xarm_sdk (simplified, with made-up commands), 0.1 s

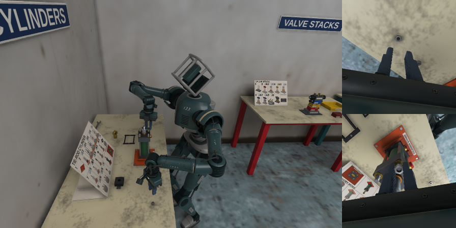R 330 -75 239, 1 0 -100, -76 65 -1, 16. L 467 318 113, -1 0 -100, 14 -99 0, 25. Base. Camera 746 963 967, -43 -76 -48, -88 47 5
right.set_servo_cartesian([329.7, -75.2, 238.6, -179.7, 0.1, -130.9])
right.set_gripper_position(127)
left.set_servo_cartesian([467.3, 318.3, 113.1, -179.9, 0.3, 7.8])
left.set_gripper_position(195)
base.move(0.0, 0.0, 0.0)

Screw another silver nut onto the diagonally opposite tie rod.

right.set_servo_cartesian([329.7, -75.3, 229.5, -179.7, 0.1, -130.9])
right.set_gripper_position(106)
